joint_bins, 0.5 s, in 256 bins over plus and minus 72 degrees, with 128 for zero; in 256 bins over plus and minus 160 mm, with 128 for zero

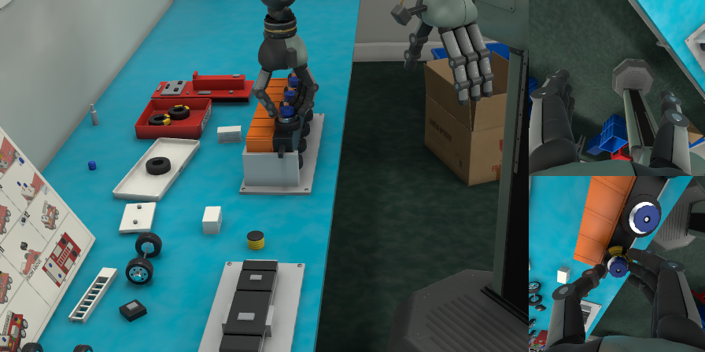R joints 115 26 -115 109 -70 17 -1, 497 -116 158, 0 0 -100, -99 15 0, 33, tips 0 -26 145, 23 24 146, 0 25 146, -23 24 146. L joints -27 137 50 124 -74 39 -109, 421 243 318, 0 0 -100, 0 -100 0, 126, tips 0 76 145, 23 -74 147, 0 -74 147, -23 -74 147. Torso joints 687. Base. Camera 1194 1143 808, -40 -78 -49, -87 49 -7

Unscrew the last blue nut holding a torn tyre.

127 129 130 129 126 127 233 67 128 128 128 128 128 128 128 128 128 128 128 128 128 128 128 128 128 128 128 255 128 128 128 128 128 128 128 128 128 128 128 128 128 128 128 128
